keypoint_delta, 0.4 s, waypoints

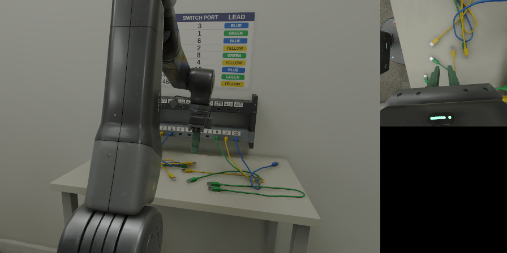R 23 242 739, -7 100 1, 14 0 99, 20. Base. Camera 1144, 1 22 98, 100 -3 0

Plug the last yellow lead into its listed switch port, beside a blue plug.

R491487510477500529522499507 B500500500
